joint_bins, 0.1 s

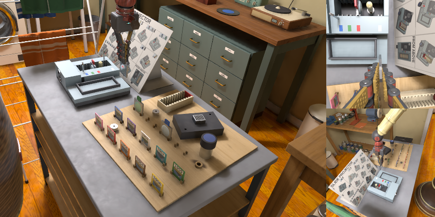R joints -30 41 27 70 3 39 -68, 626 357 176, 2 4 -100, 99 11 2, 5. Torso joints 396. Base. Camera 226 -590 671, 44 69 -58, 87 -48 10

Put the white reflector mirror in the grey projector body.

122 135 124 120 129 133 135 0 128 128 128 128
